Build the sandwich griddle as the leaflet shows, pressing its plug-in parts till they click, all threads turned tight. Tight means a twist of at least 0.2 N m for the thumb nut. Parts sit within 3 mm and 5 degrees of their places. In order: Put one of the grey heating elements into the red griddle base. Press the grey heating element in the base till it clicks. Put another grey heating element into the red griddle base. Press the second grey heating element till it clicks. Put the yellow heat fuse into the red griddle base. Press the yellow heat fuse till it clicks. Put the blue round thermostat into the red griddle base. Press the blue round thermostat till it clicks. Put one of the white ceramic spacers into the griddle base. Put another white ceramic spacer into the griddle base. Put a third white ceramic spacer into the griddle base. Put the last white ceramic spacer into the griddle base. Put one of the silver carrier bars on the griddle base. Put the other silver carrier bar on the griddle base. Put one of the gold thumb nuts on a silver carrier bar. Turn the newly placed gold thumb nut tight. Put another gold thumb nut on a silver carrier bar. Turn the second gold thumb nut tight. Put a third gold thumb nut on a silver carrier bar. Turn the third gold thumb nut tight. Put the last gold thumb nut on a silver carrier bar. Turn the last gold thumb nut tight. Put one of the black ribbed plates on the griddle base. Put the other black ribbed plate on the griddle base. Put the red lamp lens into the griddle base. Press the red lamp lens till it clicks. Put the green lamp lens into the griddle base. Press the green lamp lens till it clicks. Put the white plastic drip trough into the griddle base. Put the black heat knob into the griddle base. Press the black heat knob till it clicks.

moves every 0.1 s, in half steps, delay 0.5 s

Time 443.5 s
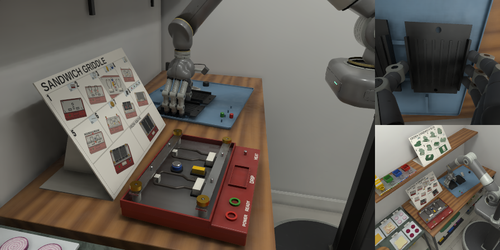C525 R497599517500600500464500407109t500432676i530565678m500565678r470565678e565463491

R500498500
R500486500
R501472498
R504450491
R511434480
R524428465
R534432451
R542450437501498498500
R549470426
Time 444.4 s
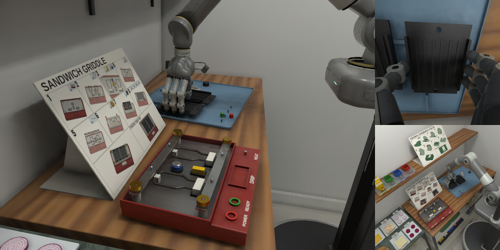C525 R497596517500600500463500407109t500431676i530564678m500564678r470564678e567460490

R550488420
R545494417498498499500
R536498412
R522498411501498498500
R506498406501498498500
